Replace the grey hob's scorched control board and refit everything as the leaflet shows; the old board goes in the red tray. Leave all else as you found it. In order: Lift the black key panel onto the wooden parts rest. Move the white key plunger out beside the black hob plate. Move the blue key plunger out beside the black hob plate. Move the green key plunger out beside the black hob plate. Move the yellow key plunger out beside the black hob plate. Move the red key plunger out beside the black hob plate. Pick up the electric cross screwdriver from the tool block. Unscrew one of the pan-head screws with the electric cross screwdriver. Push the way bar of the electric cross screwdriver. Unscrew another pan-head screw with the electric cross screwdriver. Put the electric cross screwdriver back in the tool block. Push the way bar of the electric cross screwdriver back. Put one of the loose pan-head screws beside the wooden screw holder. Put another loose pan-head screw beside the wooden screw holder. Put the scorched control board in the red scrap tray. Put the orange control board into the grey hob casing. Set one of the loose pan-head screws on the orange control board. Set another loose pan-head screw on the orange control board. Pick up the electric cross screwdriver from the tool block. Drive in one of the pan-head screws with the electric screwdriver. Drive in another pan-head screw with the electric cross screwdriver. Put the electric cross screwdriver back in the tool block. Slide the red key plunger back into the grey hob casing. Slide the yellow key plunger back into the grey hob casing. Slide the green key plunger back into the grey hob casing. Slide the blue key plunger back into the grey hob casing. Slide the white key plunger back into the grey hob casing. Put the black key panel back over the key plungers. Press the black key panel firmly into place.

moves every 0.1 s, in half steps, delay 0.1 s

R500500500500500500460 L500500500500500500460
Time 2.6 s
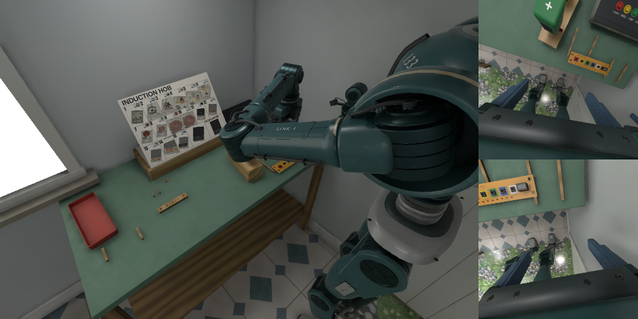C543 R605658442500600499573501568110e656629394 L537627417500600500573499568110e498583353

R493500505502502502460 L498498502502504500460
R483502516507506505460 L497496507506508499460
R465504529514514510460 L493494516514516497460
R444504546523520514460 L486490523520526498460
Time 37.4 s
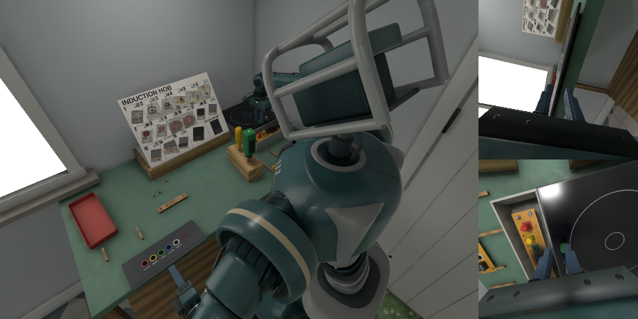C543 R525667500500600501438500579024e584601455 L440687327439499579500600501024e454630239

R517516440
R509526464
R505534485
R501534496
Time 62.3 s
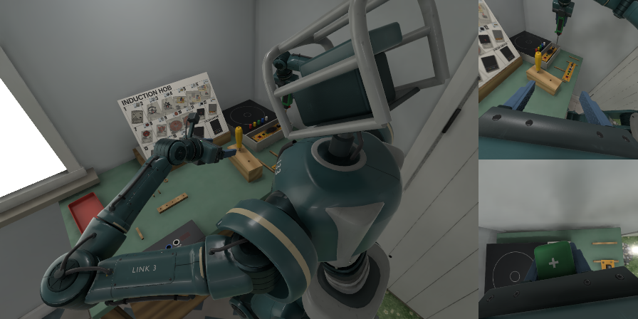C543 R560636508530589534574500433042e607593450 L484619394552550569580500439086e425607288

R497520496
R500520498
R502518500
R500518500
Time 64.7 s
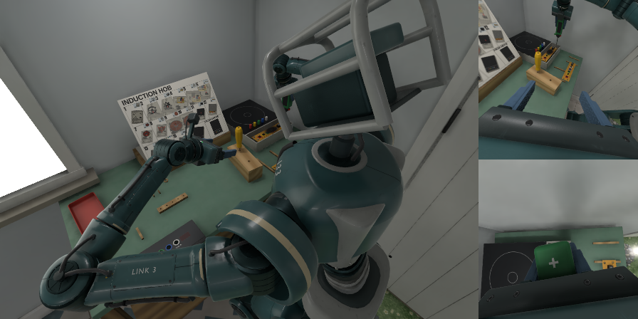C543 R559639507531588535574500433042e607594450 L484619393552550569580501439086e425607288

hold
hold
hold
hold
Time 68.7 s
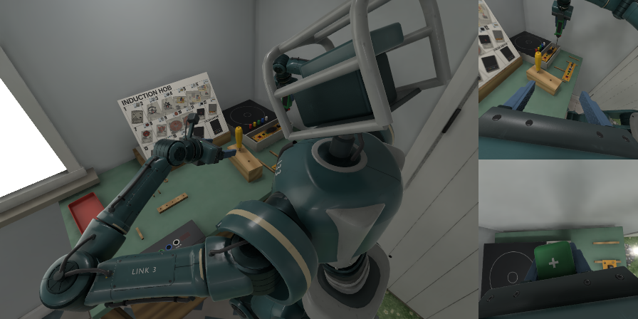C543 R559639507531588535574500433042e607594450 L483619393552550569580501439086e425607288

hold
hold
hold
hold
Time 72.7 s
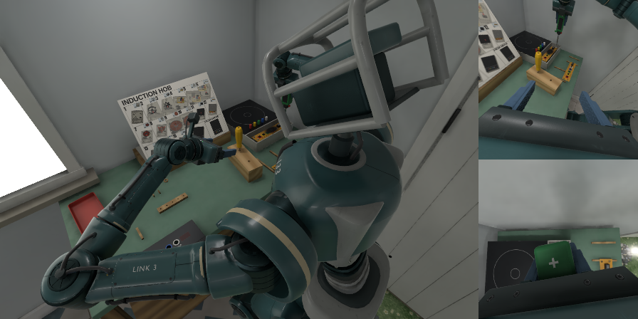C543 R558632506530589535576500436042e607593450 L484619394552550569580500439086e425607288

R435476435500466500500e496482499
R425492427500462500500
R422494423500460500500
R422496423500456500500
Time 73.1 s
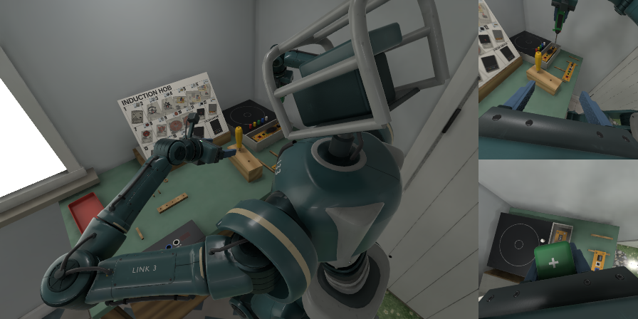C543 R544626492520589541590500457042e605590450 L483619394552550569580500439086e425607288

R424498423500454500500
R425498419500450500500
R429496418500446500500e480486504
R435496419500442500500e484484501
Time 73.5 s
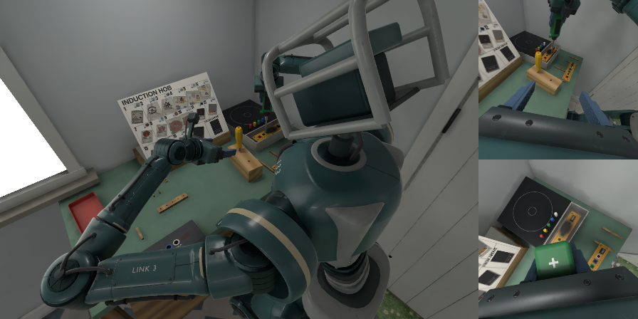C543 R528625475504589546600499492042e601588451 L483619394552550569580500439086e425607288

R444496419500438502500
R453496424500436500500
R460494428500438500500
R462496430500438500500
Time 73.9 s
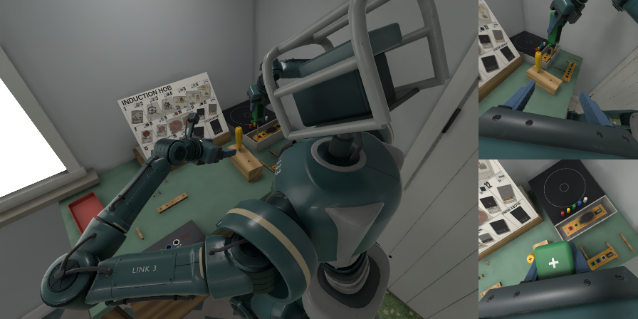C543 R516625458483589543592499538042e598586451 L483619394552550569580500439086e425607288

R464496432500438502500
R467496435500438500500
R470496439500438500500e502496500
R473496444500438502500
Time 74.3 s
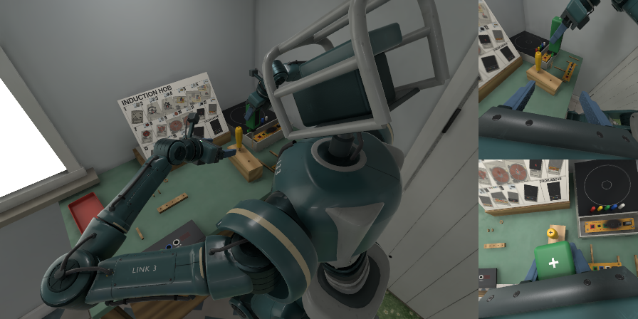C543 R509624443466589530565499576042e598587451 L483619394552550569580500439086e425607288

R478496447500438502500
R483496456500438500500
R485496464500438500500
R488498468500438500500
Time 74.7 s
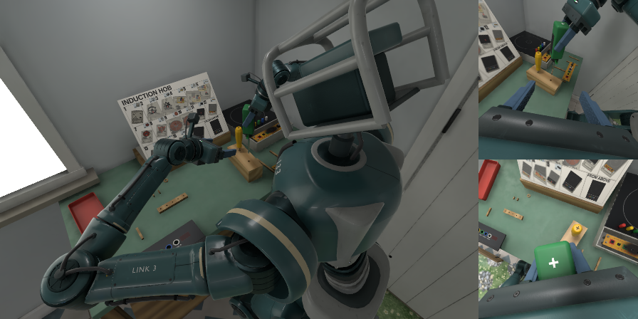C543 R504624432456589510522500598042e598588451 L483619394552550569580500439086e425607288

R490498467500440502500
R490498469502440502500e492500502
R492498469502438500500 L502500502
R492496469500436500500 L508506511
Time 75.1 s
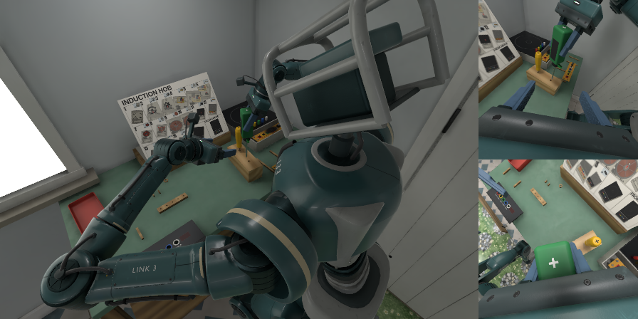C543 R502624425456589489476499597042e598589452 L484619394552550569580500439086e425607288

R492498469500438500500 L517516523
R494498471502438502500 L528526539
R494498471502442502500 L537532552e502502563
R496498478500454500500 L542536559
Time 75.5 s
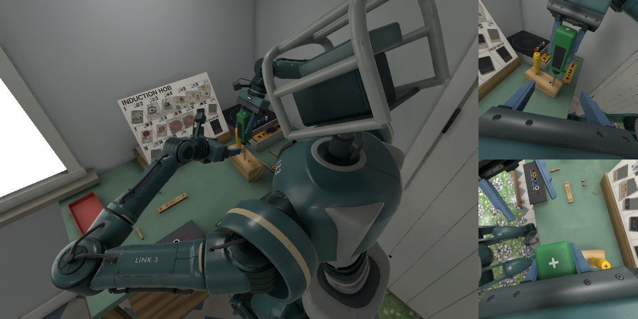C543 R500624418465589470434500575042e592590453 L488623401553550569579500439086e425608295

R499498484500468500500 L540536558
R500498492500484502500 L531528545
L522518528
R500498500500500500500 L511508514
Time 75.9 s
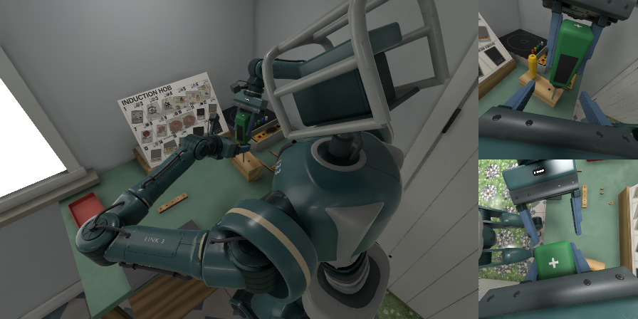C543 R500624416472589464420499560042e587591454 L496630412553550569579500439086e427610309

hold
hold
hold
L509508513
L515518528
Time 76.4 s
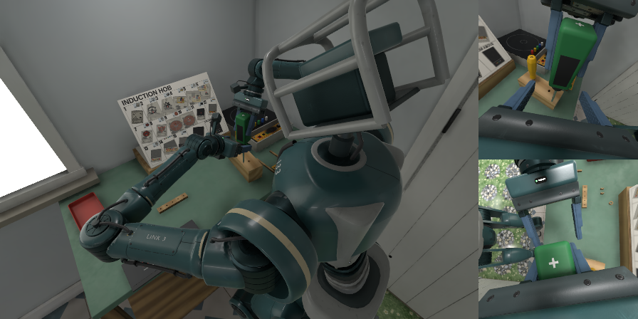C543 R500624416472589464420500561042e586591454 L497631413552550569580500439086e428610312

L517524537500498502500
L512524539
L500516533
L488506525
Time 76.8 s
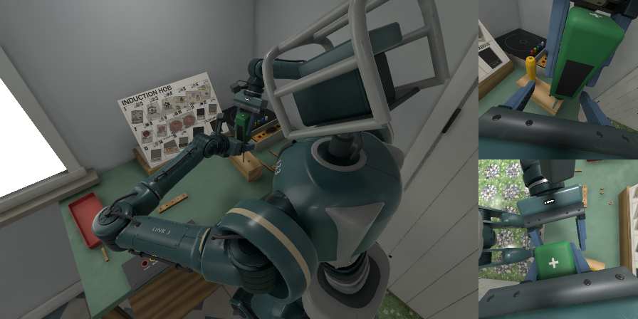C543 R500624416472589464420500561042e586591454 L500635420552550569580501440086e430613319

L489500514
L494500503
L501494485
L500486469
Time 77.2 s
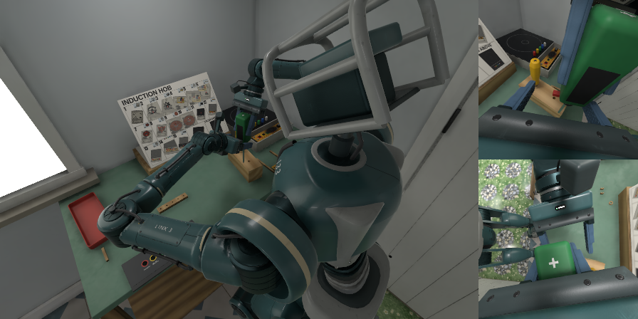C543 R500624416472589464420500561042e586591454 L498636423552550569580501440086e431614321

L487472452e481476455
Re504494499 L472462438
R501498504500510500500 L462458432
R502498508500524500500 L460456428
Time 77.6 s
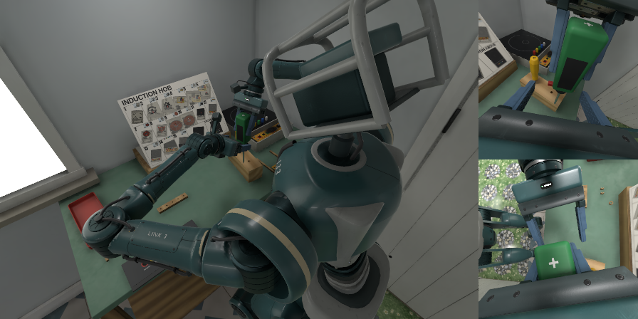C543 R500624416472589464420500561042e587591454 L495631414551550570580501440086e427609311

R503500514500540500500 L458458431500502498500
R501500518500552500500 L461462436
R502500520498558500500 L470470449
R504502520498560500500 L479480465500502498500
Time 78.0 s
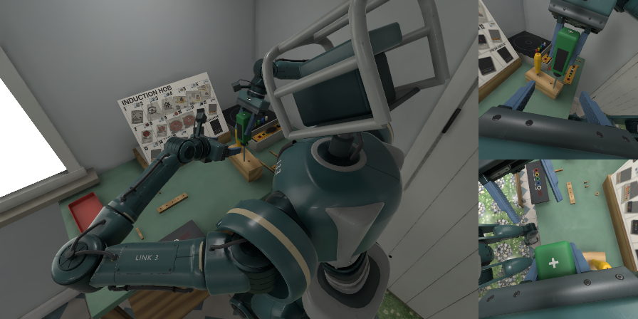C543 R500624418463589473441499580042e591590453 L486622399552550570580501440086e425607294

R506502521500560498500e519486494 L491490483
R504500522500560498500e509480494 L497498494
R506500521498560500500
R508502521498562500500
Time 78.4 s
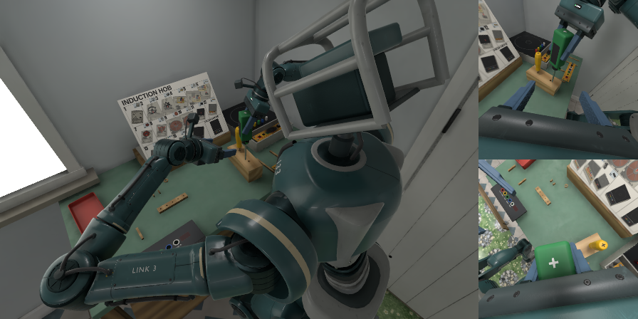C543 R501625423455589493483499598042e596588452 L484619394553549569580500439086e425607288

R508502521498562500500
R506500521500560500500
R508502521500560498500
R510502520498562498500
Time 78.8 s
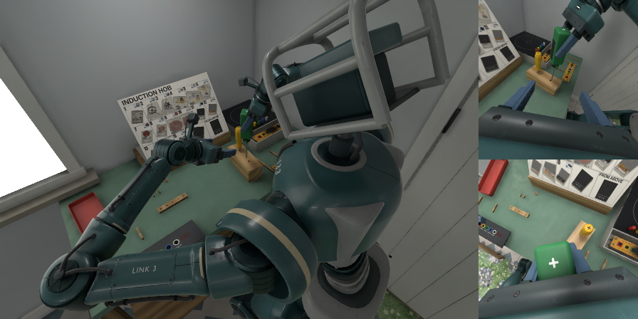C543 R502625428456589514529499596042e594586452 L483619394553549569580500439086e425607288

R510502519498560500500e473478499
R512502518500560500500e469476498
R512502518500560500500e467480498
R511506516498556500500e467486498
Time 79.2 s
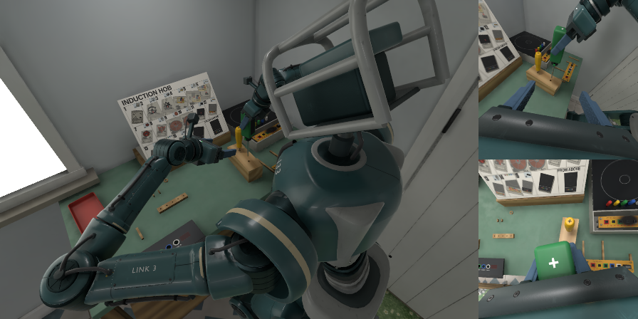C543 R504626432467589532568499573042e588582452 L483619394553549569580500439086e425607288

R508520511498538500500
R505532505500520500500
R502524502
hold
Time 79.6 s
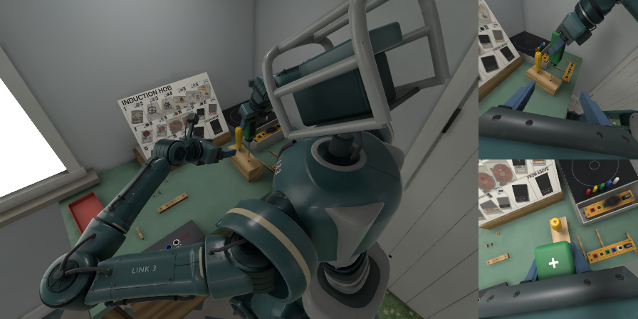C543 R506630435477589540587500549042e583581452 L483619394553549569580500439086e425607288

hold
hold
R500500498
R499506496
R499516496500502500500
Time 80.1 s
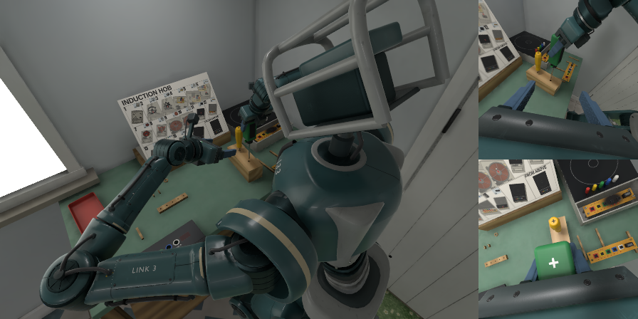C543 R506631435478589540587500549042e583581452 L483619394553549569580500439086e425607288

R500526498
R500538500
R502548500
R502550500
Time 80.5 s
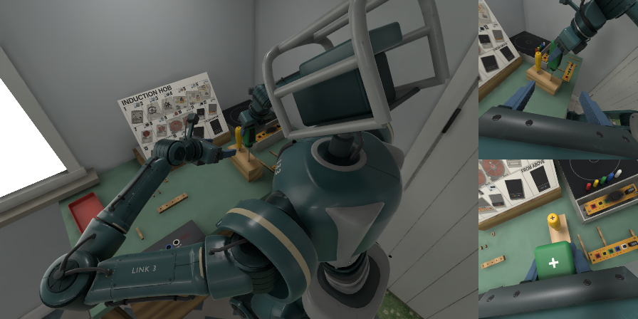C543 R506638435478589540588500548042e581584453 L483619394553549569580500439086e425607288

R500546500e494516503
R500536500e494510501
R500524498
R502514498
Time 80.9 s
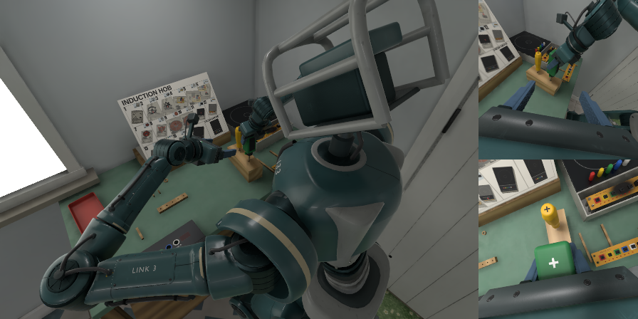C543 R506648435478589541588500548042e580588454 L483619394553549569580500439086e425607288

R500508500
hold
R500500500
hold
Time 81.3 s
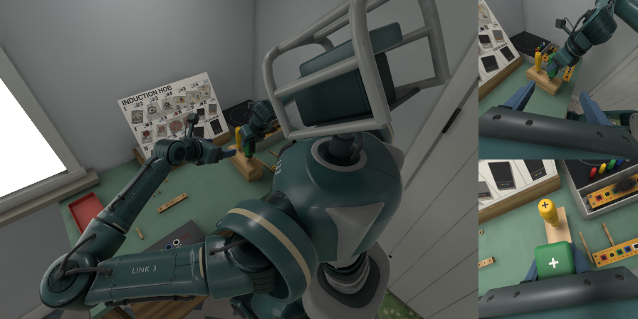C543 R506650435478589540588500548042e580589454 L483619394553549569580500439086e425607288

hold
R500502500500500500516
hold
hold
hold
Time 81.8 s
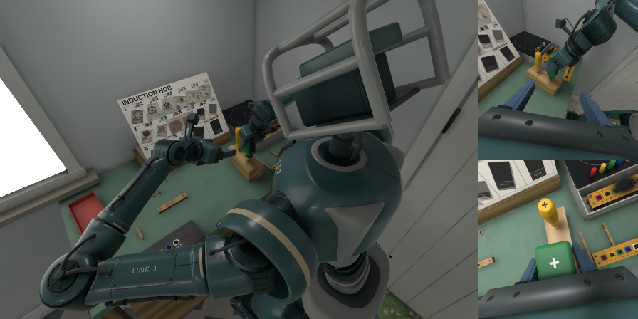C543 R506650435478589541588500548057e580589454 L483619394553549569580500439086e425607288

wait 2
R500492500
R500476500
R500456500
R500440500
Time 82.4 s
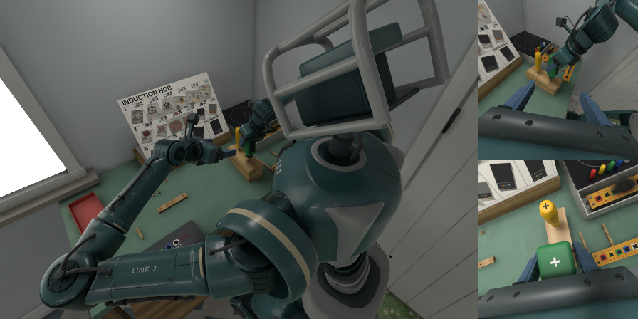C543 R506648435478589540588500548058e580588454 L483619394553549569580500439086e425607288

R500430500
R500426500e506464491
R511432514498508498500e517468491
R530446539493522497500e535484493
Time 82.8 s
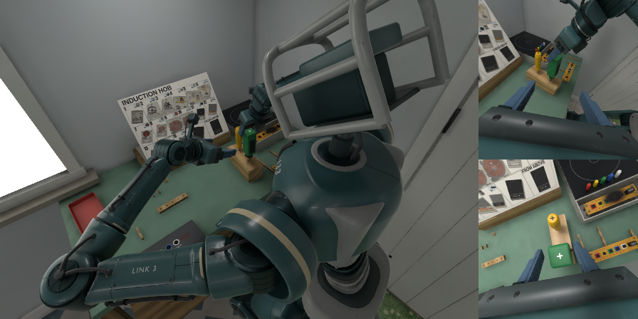C543 R506633435478589540588500548058e582582453 L483619394553549569580500439086e425607288

R548472560489534496500
R557500575485542495500
R560520580485544495500
R562534578485544497500
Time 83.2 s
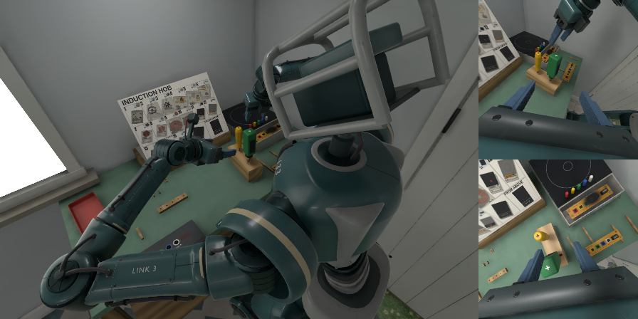C543 R515627447489592537596500526058e592582452 L483619394553549569580500439086e425607288

R561542576487542498500
R557546573488540500500e543524492
R554550571488540500500
R554550571488540500500 L500500500
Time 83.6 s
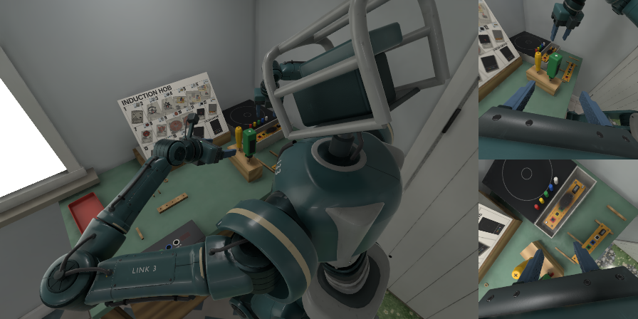C543 R528635463501596528600500494058e603589451 L483619394553549569580500439086e425607288

R554552571486540503500
R552550571487540505500
R550548572489540506500
R550548572489540506500
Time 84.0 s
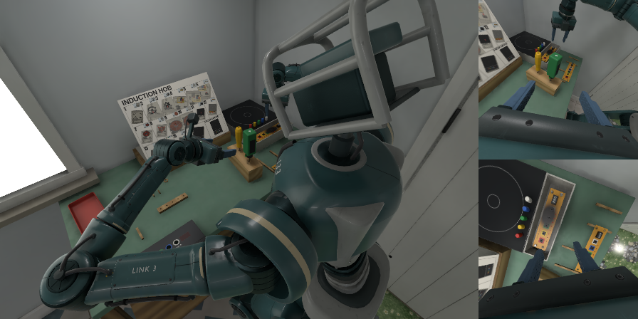C543 R540647479506598516593500464058e609595449 L483619394553549569580500439086e425607288

R550546572489540506500
R551544574489540508500
R549544574490540510500e491502504
R546548571492540510500e487506507
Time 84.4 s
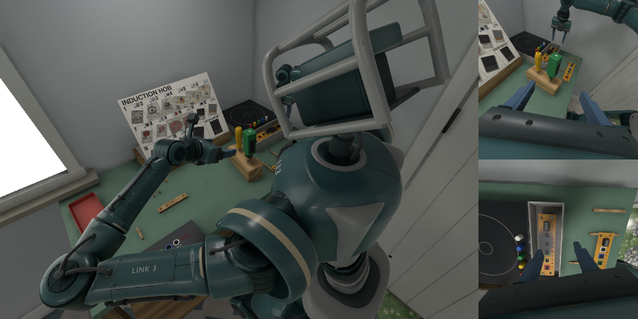C543 R551657495505600505578500437058e611598449 L483619394553549569580500439086e425607288

R533548553495530507500e483508507
R515548526498514502500e487512507
R503534507500504500500
hold
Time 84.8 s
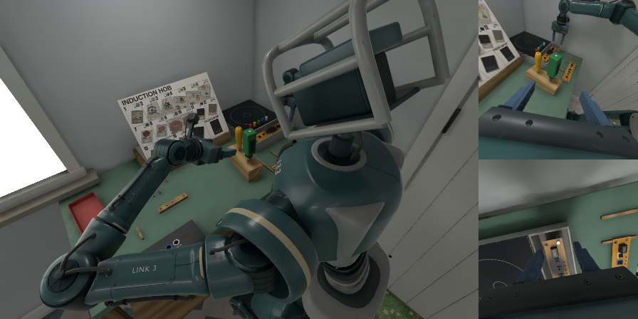C543 R559667506500600500562500422058e607600450 L483619394553549569580500439086e425607288

R498502500
hold
R500500500
R500500500500500500460
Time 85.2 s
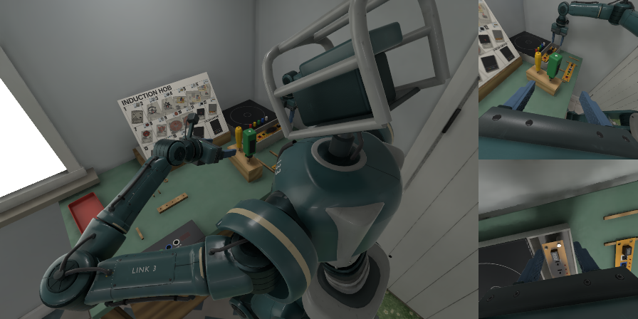C543 R558669506500600500562500422058e607600450 L483619394553549569580500439086e425607288

R500500500500500500460
R500500500500500500465
hold
hold
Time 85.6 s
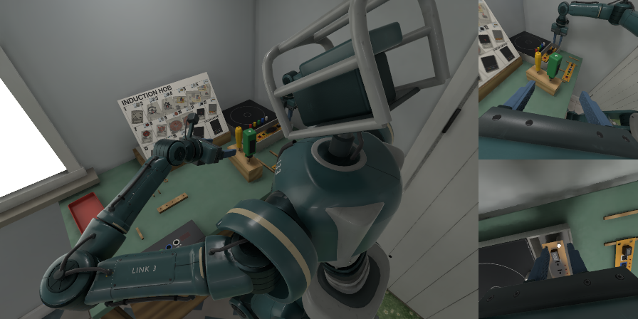C543 R558669506500600500562500422030e607600450 L483619394553549569580500439086e425607288

hold
hold
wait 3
R500506500
R500516498
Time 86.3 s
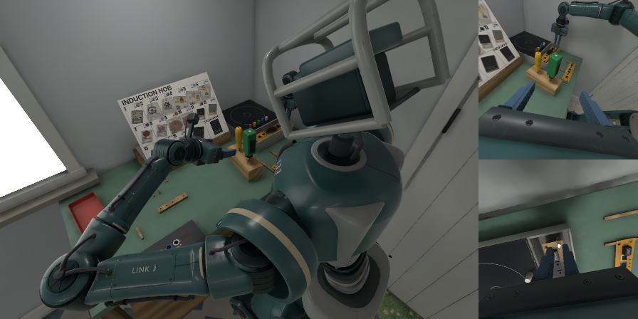C543 R558669506500600500562500422017e607600450 L483619394553549569580500439086e425607288

R498526498
R496530499
R498530498
R500526500
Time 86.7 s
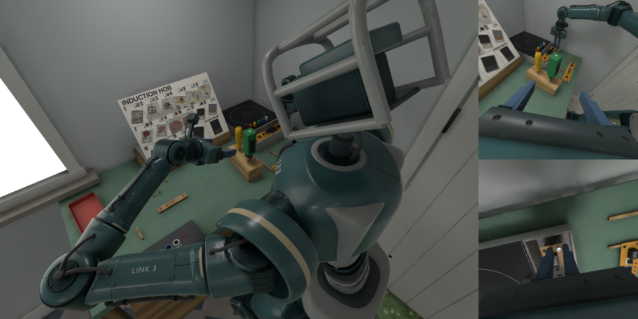C543 R558675506500600500562500422017e606602451 L483619394553549569580500439086e425607288

R500516500
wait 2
R500500500
hold
R500500500500502500483
